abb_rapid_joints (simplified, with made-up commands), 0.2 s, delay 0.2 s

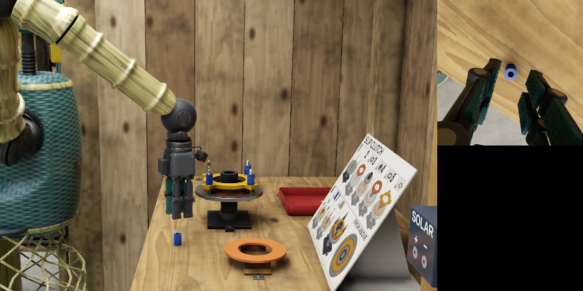R joints 160 37 6 120 -50 -52 -3, 605 -370 93, 0 0 -100, 53 -85 0, 33. Torso joints 498. Base. Camera 881 -1688 512, -13 97 -19, 99 14 1
MoveAbsJ [159.6,37.0,6.1,120.0,-49.9,-51.6,-3.4], v10, fine, tool0;
g_MoveTo 33.3;
Set_torso [498.1];
Set_base [0.0,0.0,0.0];

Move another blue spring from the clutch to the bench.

MoveAbsJ [160.8,32.9,14.0,114.4,-42.0,-60.0,-3.9], v300, fine, tool0;
Set_base [0.1,0.1,0.0];
